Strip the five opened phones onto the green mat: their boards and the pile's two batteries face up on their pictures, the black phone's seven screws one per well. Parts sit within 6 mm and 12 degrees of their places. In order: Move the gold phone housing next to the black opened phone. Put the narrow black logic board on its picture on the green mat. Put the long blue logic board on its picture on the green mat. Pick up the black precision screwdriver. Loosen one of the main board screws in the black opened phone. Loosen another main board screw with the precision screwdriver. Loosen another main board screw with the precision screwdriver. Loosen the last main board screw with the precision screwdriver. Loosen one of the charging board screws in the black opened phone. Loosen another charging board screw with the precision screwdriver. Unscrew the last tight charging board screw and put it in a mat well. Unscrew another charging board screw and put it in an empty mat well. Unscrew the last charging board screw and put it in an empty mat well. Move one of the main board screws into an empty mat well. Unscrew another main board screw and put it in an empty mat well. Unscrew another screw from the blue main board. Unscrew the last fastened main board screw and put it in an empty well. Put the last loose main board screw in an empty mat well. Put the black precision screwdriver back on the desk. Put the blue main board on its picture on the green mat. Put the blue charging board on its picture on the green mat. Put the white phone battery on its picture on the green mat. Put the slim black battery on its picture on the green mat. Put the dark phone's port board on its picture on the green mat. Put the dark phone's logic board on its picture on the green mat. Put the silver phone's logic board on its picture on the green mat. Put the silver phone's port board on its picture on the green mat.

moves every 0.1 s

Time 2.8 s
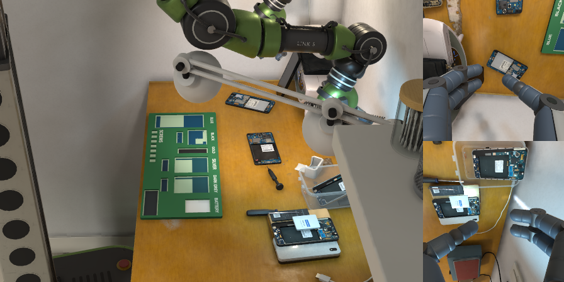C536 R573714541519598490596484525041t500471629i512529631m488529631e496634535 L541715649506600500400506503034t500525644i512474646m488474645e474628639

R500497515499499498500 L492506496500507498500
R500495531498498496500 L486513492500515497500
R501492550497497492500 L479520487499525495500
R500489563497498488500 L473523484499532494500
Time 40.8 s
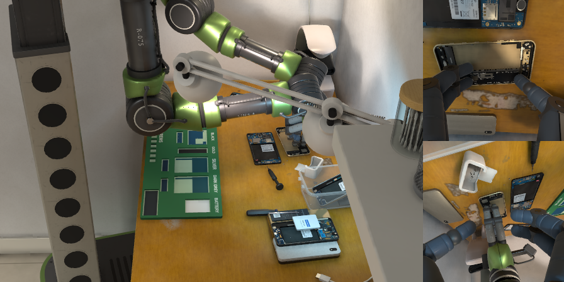C536 R562740585486584553401487495044t500469629i512529631m488530631e466692545 L560760616500600501497499600057t500538645i512464647m488463647e486673630

Lt500495500i500505500m500505500
Lt500499500i500501500m500501500
Lt500496499i500504499m500504499
Lt500492499i500506499m500507499
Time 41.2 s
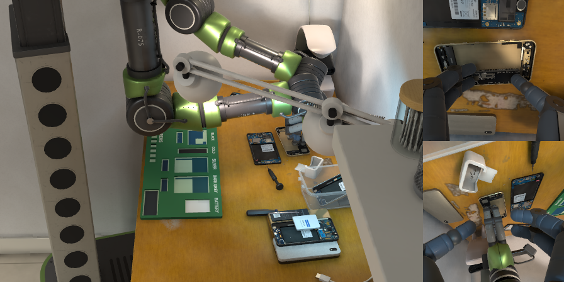C536 R562740585486584553401487495044t500469629i512529631m488530631e466692545 L560760616500600501497499600049t500533645i512468646m488466646e486673630

Lt500491499i500507499m500508499
Lt500493499i500506499
Lt500499500i500502500m500502500
Li500499500m500501500
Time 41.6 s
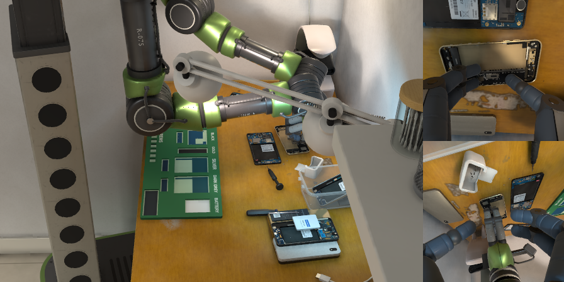C536 R562740585486584553401487495044t500469629i512529631m488530631e466692545 L560760617499600501496499600036t500526644i512474646m488472646e486673630

Lt500507502i500494501m500496501
Lt500506501i500495501
Lt500505501
hold
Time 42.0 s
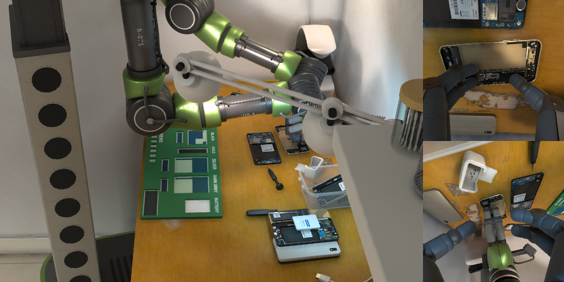C536 R562739585486584553401487495044t500469629i512529631m488530631e466692545 L560760617500600501496499600046t500532645i512469647m488470647e486673629

Lt500502500i500498500m500497500
Lt500507500i500493500m500490500
Lt500506500m500489500
Lm500490500
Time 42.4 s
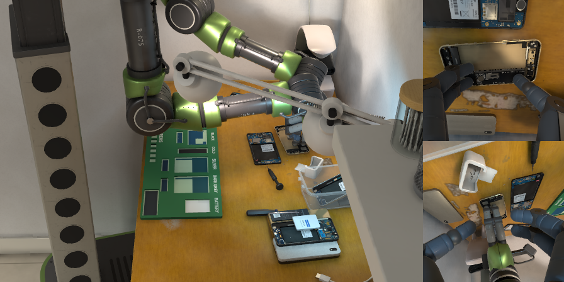C536 R562740585486584553401487495044t500469629i512529631m488530631e466692545 L560760617500600501496499600059t500538646i512463647m488461646e486673630

hold
L499498500
L499496500m500499500
L499491500m500501500
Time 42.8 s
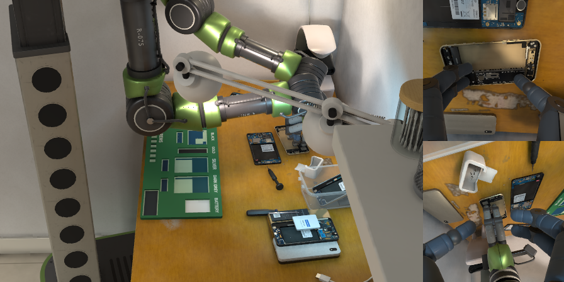C536 R562740585486584553401487495044t500469629i512529631m488530631e466692545 L560759616499600501496499600062t500539646i512462647m488458646e486673630

L499487501m500504500
L499482500
L499479500m500503500
L499482500
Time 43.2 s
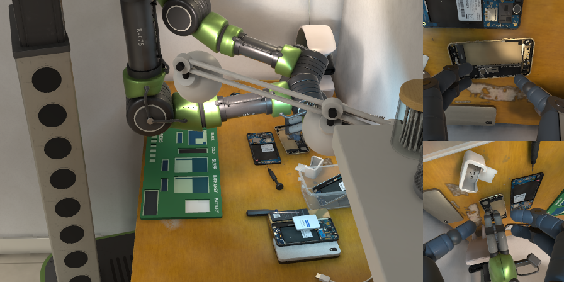C536 R562739585486584553401487495044t500469629i512529631m488530631e466692545 L560753616500600501497499600060t500539646i512462647m488461646e484675630

L498489501
hold
L499498501
hold
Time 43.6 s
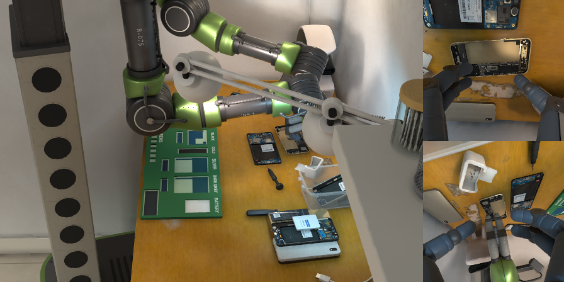C536 R562740585486584553401487495044t500469629i512529631m488530631e466692545 L560752616499600501497499600060t500539646i512462647m488461646e483675631

hold
L499505502
L499512505500499500500
L499516506500498500500
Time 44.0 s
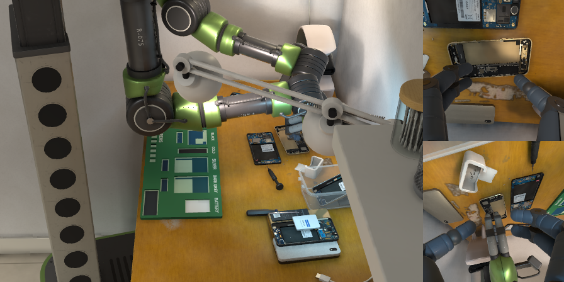C536 R562739585486584553401487495044t500469629i512529631m488530631e466692545 L560754617499600501496499600060t500539646i512462647m488461646e484675631

L499516507
L499512505
L499509503
L499506501
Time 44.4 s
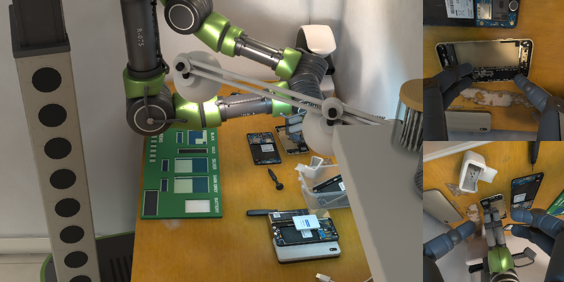C536 R562740585486584553401487495044t500469629i512529631m488530631e466692545 L560758619499600501495499600060t500539646i512462647m488461646e486674631

L499505500
L499503500
hold
hold
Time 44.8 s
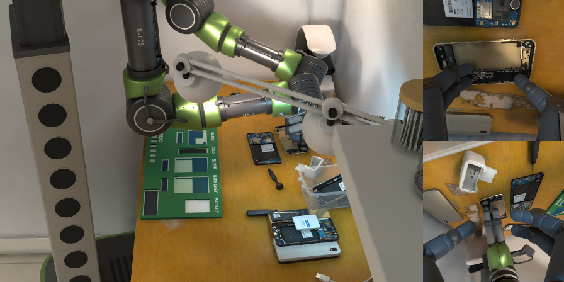C536 R562740585486584553401487495044t500469629i512529631m488530631e466692545 L560760618499600501495499600060t500539646i512462647m488461646e486673630

hold
L498501501
hold
L499502501
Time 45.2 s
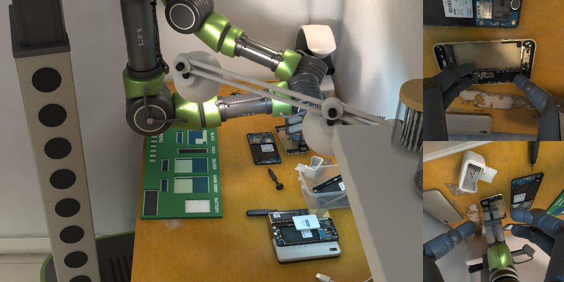C536 R562739585486584553401487495044t500469629i512529631m488530631e466692545 L560760618500600501495499600060t500539646i512462647m488462646e486673630

hold
hold
L498501501
hold
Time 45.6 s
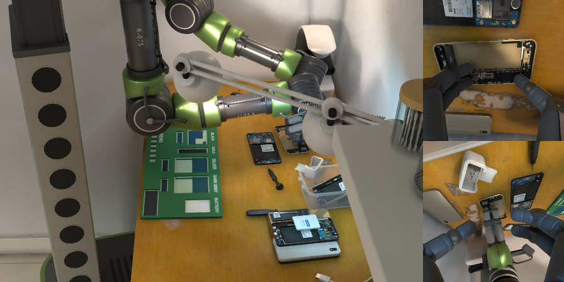C536 R562739585486584553401487495044t500469629i512529631m488530631e466692545 L560760618500600500495500600060t500539646i512462647m488462646e486673631

Lm500501501
hold
Lt500495500i500505500m500505501
hold
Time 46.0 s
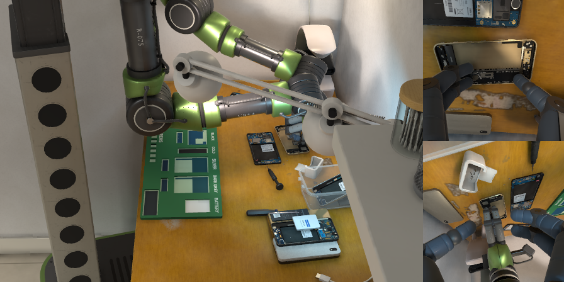C536 R562739585486584553401487495044t500469629i512529631m488530631e466692545 L560760618500600500495500600057t500537646i512464647m488462647e486674631

Lt500495500i500505500m500505500
Lt500500499m500505500
Lt500501500m500505500
Lt500497500i500502500m500502500
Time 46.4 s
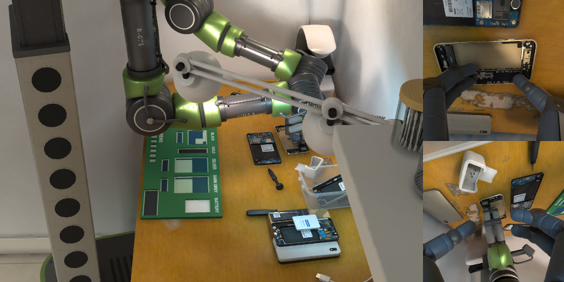C536 R562739585486584553401487495044t500469629i512529631m488530631e466692545 L560760618500600500495500600055t500538645i512468647m488464646e486674631

Lt500492499i500505499m500505499
Lt500487498i500508499m500508499
Li500507499m500509499
Li500504499
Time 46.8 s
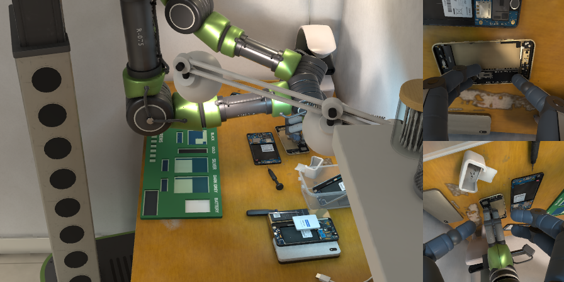C536 R562739585486584553401487495044t500469629i512529631m488530631e466692545 L560760619500600500495500600050t500535645i512475646m488462646e486674631

hold
hold
L498499500
L498496500
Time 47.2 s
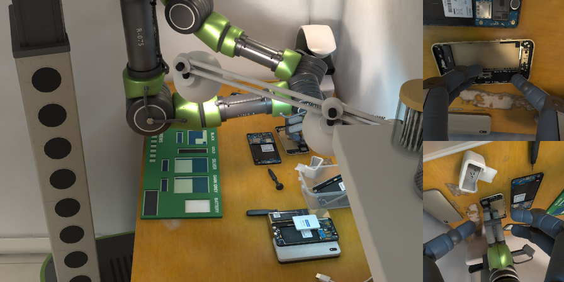C536 R562740585486584553401487495044t500469629i512529631m488530631e466692545 L560760619500600500495500600049t500534645i512476645m488461647e486674631

L498494500
L499490500
L499485500
L499481500
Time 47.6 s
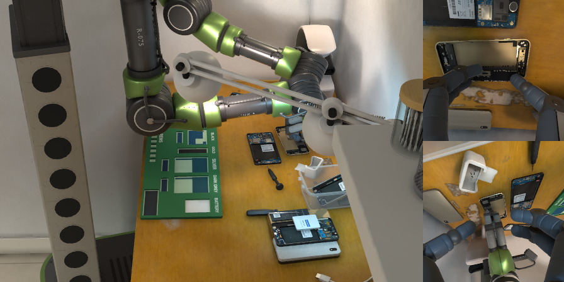C536 R562739585486584553401487495044t500469629i512529631m488530631e466692545 L560756618499600501495499600048t500533645i512476645m488461647e485674631

L499485500
hold
L499497501
hold
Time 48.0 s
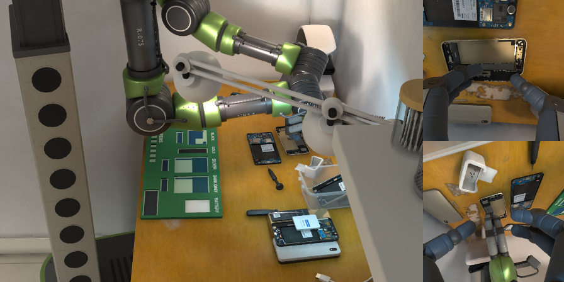C536 R562739585486584553401487495044t500469629i512529631m488530631e466692545 L560753618499600501495499600048t500533645i512476645m488461647e484675631

hold
hold
L489497499499507500500
L477495497499515501500
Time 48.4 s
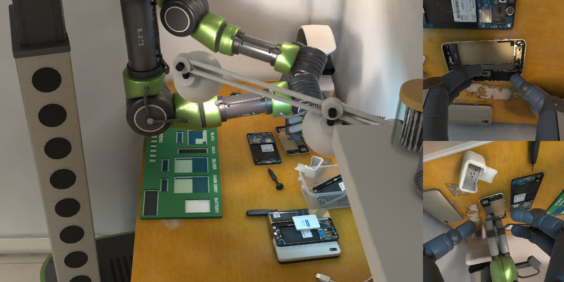C536 R562740585486584553401487495044t500469629i512529631m488530631e466692545 L559753618499600500498500600048t500533645i512476645m488461647e483676632

L462493494498525501500
L452491493497531501500
L447491492497535501500
L446492492497536502500
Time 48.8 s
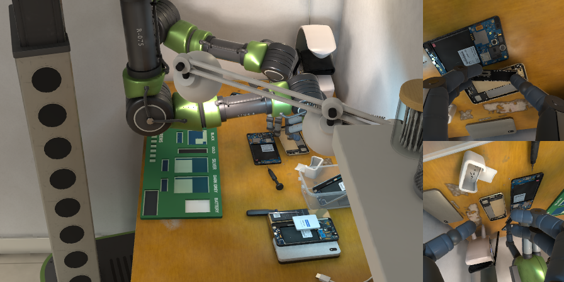C536 R562739585486584553401487495044t500469629i512529631m488530631e466692545 L543750615498600498534503594048t500533645i512476645m488461647e464686637

L448494491498537502500
L449496491498537503500
L449497490497537503500
L449498489497536503500
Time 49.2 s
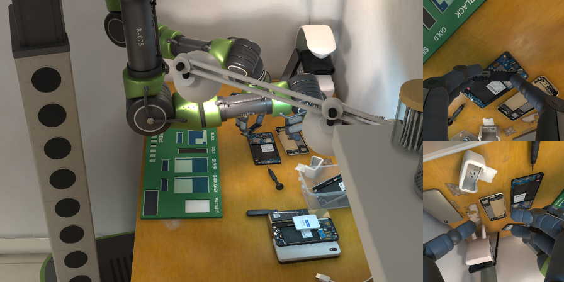C536 R562740585486584553401487495044t500469629i512529631m488530631e466692545 L526749612493600497570507571048t500533645i512476645m488461647e445691645

L448500488497536502500
L447501487497536502500
L446503486497536502500
L447505485497536502500
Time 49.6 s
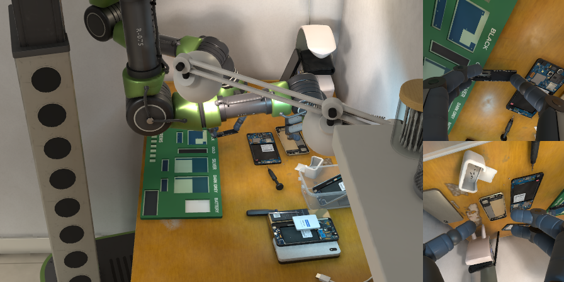C536 R562739585486584553401487495044t500469629i512529631m488530631e466692545 L508749608490599498593510535048t500533645i512476645m488461647e431691654

L448507484497537503500
L450508484497536503500
L458507487497530503500
L468505490498522502500
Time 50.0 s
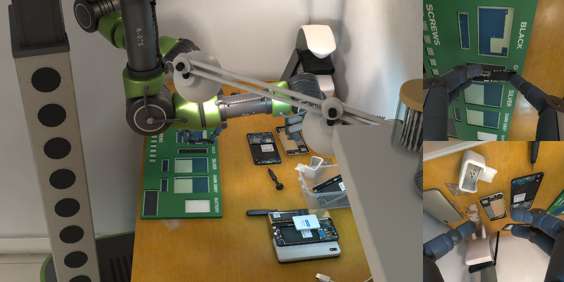C536 R562739585486584553401487495044t500469629i512529631m488530631e466692545 L492752603487599500599513496048t500533645i512476645m488461647e422690664

L482503494498513502500
L491501497499506501500
hold
hold
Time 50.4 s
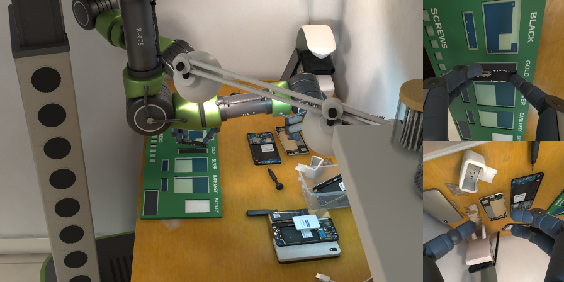C536 R562739585486584552401487495044t500469629i512529631m488530631e466692545 L489752602486599500598514488048t500533645i512476645m488461647e420689666

hold
L500505500
L500510500500500501500
L501513500500500502500
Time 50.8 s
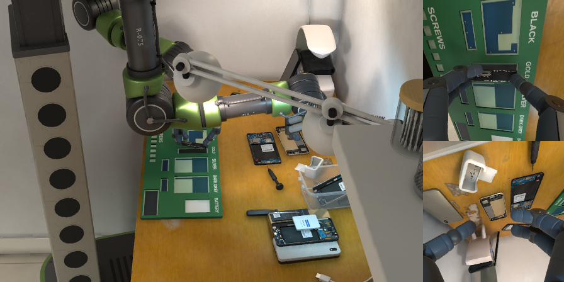C536 R562739585486584552401487495044t500469629i512529631m488530631e466692545 L489755602485599500598515488048t500533645i512476645m488461647e421689666

L501513500
L500511500
L499508500
L499506500
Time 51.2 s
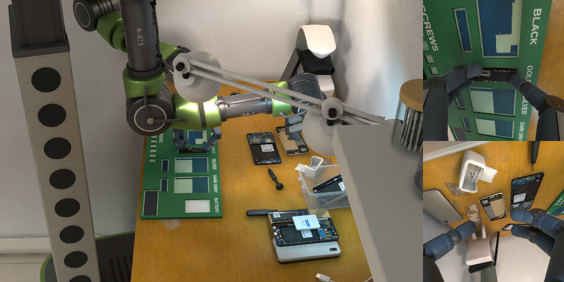C536 R562739585486584552401487495044t500469629i512529631m488530631e466692545 L490758602484599500598516488048t500533645i512476645m488460647e421690665

L499505500
hold
hold
hold
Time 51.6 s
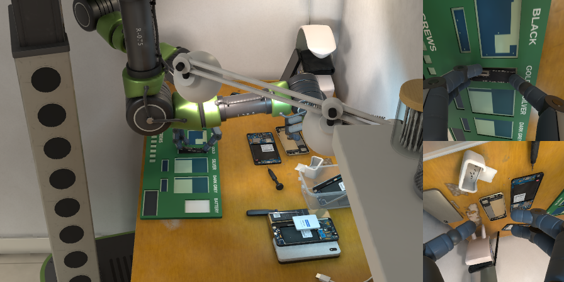C536 R562739585486584552401487495044t500469629i512529631m488530631e466692545 L490758601485599500598515488047t500531644i512476645m488459647e421690665

L499500500500500500500
hold
hold
hold
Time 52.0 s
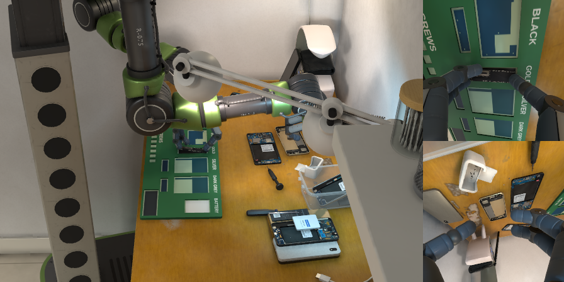C536 R562740585486584552401487495044t500469629i512529631m488530631e466692545 L490758601485599500598515488047t500531645i512476645m488459647e421690665

L499500500500500500500
hold
hold
hold
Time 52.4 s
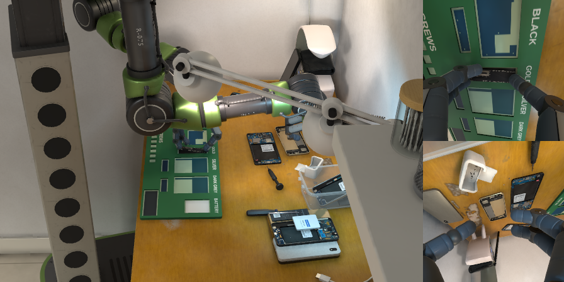C536 R562739585486584552401487495044t500469629i512529631m488530631e466692545 L490758601485599500598515488047t500532645i512476645m488459647e421690665

hold
hold
hold
hold
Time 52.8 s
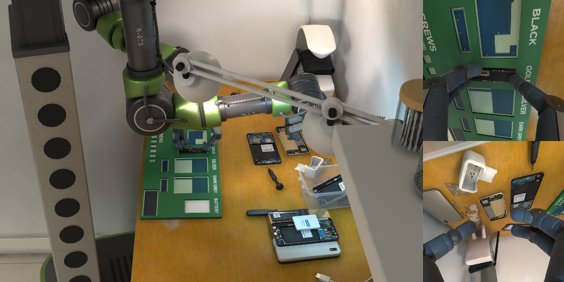C536 R562739585486584552401487495044t500469629i512529631m488530631e466692545 L490758601485599500598515488047t500532645i512476645m488459647e421690665

hold
Lt500495499i500497500m500512498
Lt500501500i500493501m500509499
Lt500504501i500490502m500506500
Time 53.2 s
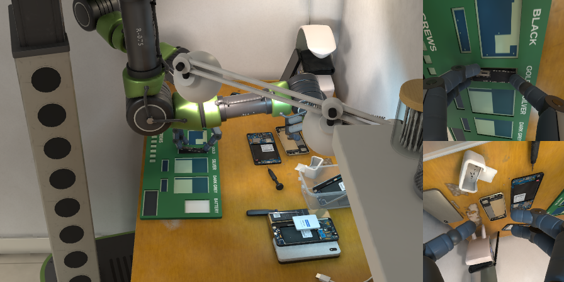C536 R562739585486584552401487495044t500469629i512529631m488530631e466692545 L490758601485599500598515488050t500533645i512472646m488460647e421690665

Lt500505501i500491501
Lt500505501
L500500500t500505501m500505499
L499499500500500501500i500499500m500505499
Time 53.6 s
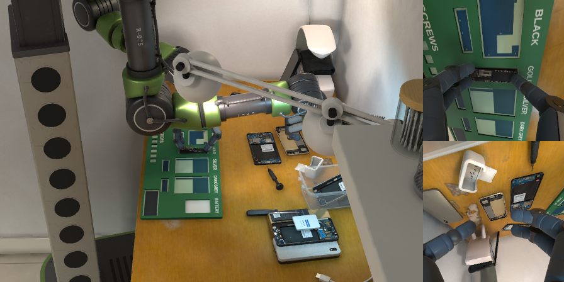C536 R562739585486584552401487495044t500469629i512529631m488530631e466692545 L490758601485599500598515488055t500535645i512465646m488462647e421690665

L499497500501500502500t500505500m500505499
L499488501m500505499
L499479500t500503500
L499479500t500500501m500501500
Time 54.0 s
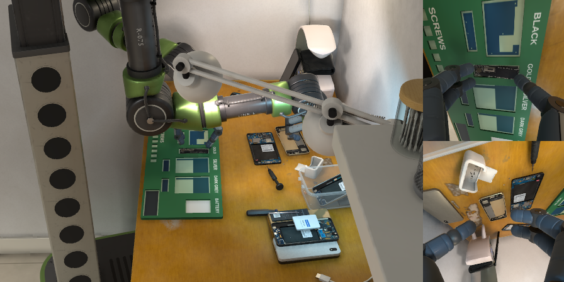C536 R562740585486584552401487495044t500469629i512529631m488530631e466692545 L490754602483599500598516488057t500539645i512465646m488467646e421690665

Lt500498500m500498500
Lm500498501
hold
Lt500499500
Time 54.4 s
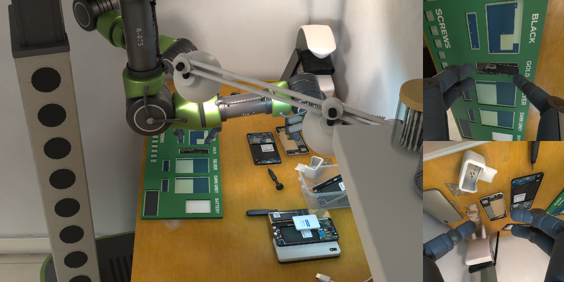C536 R562739585486584552401487495044t500469629i512529631m488530631e466692545 L489752602483599500598517488056t500537645i512465646m488465647e421690665

hold
hold
L496503496500500498500
L493507492500500496500
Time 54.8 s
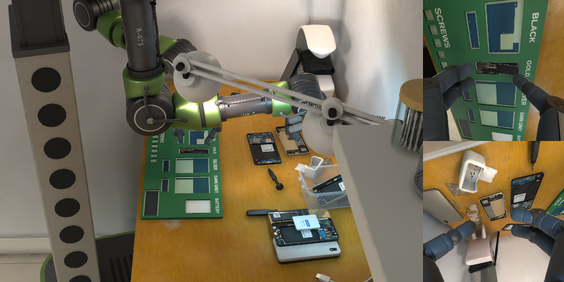C536 R562739585486584552401487495044t500469629i512529631m488530631e466692545 L489752601484599501598516488055t500537646i512465646m488465647e421690665

L491510489500501494500
L491510488501501494500
L492510490500500495500
L494509493500500497500
